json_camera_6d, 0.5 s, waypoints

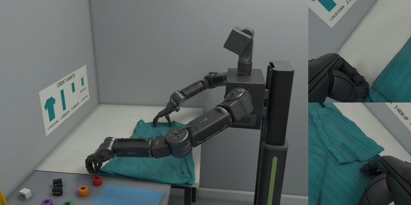R 54 141 1838, 2 94 34, -100 0 8, 81, tips 13 -10 103, 17 89 104, 3 90 105, -11 90 102, -23 88 86. L -267 310 1373, -9 90 43, 78 33 -54, 0, tips 12 -32 104, 18 -41 105, 3 -40 106, -11 -38 102, -23 -40 92. Base. Camera 775, -3 -94 -34
{"right": {"position": [0.054, 0.141, 1.838], "rotation": [-0.075, 0.338, -0.938, -0.997, -0.002, 0.079], "gripper": 0.081, "thumb": [0.013, -0.010, 0.103], "index": [0.017, 0.089, 0.104], "middle": [0.003, 0.090, 0.105], "ring": [-0.011, 0.090, 0.102], "little": [-0.023, 0.088, 0.086]}, "left": {"position": [-0.267, 0.310, 1.373], "rotation": [0.625, -0.285, 0.727, 0.776, 0.332, -0.537], "gripper": 0.000, "thumb": [0.012, -0.032, 0.104], "index": [0.018, -0.041, 0.105], "middle": [0.003, -0.040, 0.106], "ring": [-0.011, -0.038, 0.102], "little": [-0.023, -0.040, 0.092]}, "base": [0.000, 0.000, 0.000]}

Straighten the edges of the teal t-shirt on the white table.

{"right": {"position": [0.055, 0.143, 1.842], "rotation": [-0.075, 0.342, -0.937, -0.997, -0.021, 0.072], "gripper": 0.081, "thumb": [0.013, -0.010, 0.103], "index": [0.017, 0.088, 0.104], "middle": [0.004, 0.090, 0.106], "ring": [-0.011, 0.090, 0.102], "little": [-0.023, 0.088, 0.086]}, "left": {"position": [-0.267, 0.308, 1.373], "rotation": [0.625, -0.285, 0.727, 0.776, 0.332, -0.536], "gripper": 0.000, "thumb": [0.017, -0.064, 0.086], "index": [0.016, -0.023, 0.096], "middle": [0.005, -0.028, 0.100], "ring": [-0.011, -0.038, 0.102], "little": [-0.023, -0.040, 0.092]}, "base": [0.000, 0.000, 0.000]}
